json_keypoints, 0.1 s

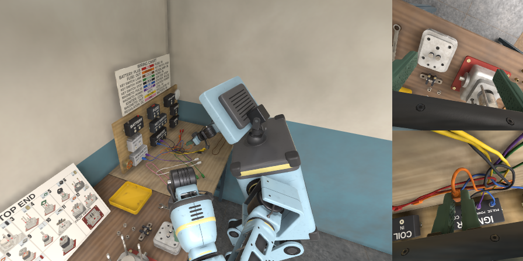R 499 -384 51, 74 -12 -67, 16 99 1, 11. L 340 335 229, 0 0 -100, -1 100 0, 110. Base. Camera 225 748 870, 16 -84 -52, -98 -21 4
{"right": {"points": [410.9, -370.0, 131.2, 496.8, -399.4, 51.3, 501.9, -369.0, 51.5]}, "left": {"points": [339.7, 335.1, 348.9, 339.2, 400.4, 229.1, 340.3, 270.4, 228.7]}, "base": [0.0, 0.0, 0.000]}

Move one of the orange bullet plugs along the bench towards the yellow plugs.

{"right": {"points": [410.3, -374.2, 108.3, 497.1, -398.2, 28.3, 500.3, -378.5, 28.4]}, "left": {"points": [339.7, 335.2, 348.8, 339.3, 400.5, 229.0, 340.4, 270.5, 228.6]}, "base": [0.1, 0.0, 0.000]}
